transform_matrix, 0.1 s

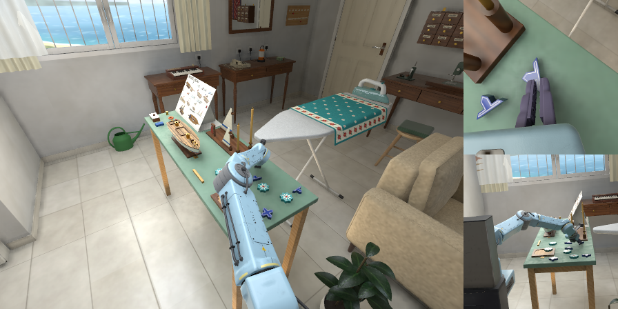R 736 -452 24, 53 -41 -74, -61 -79 1, 7. Base. Camera 16 139 723, 70 -42 -58, -51 -86 0
matrix: 0.588 -0.608 0.533 0.736 -0.445 -0.794 -0.414 -0.452 0.675 0.006 -0.737 0.024; gripper: 0.007
base: 0.000 0.000 0.000

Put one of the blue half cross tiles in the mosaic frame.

matrix: 0.600 -0.587 0.544 0.732 -0.429 -0.810 -0.400 -0.448 0.676 0.007 -0.737 0.045; gripper: 0.005
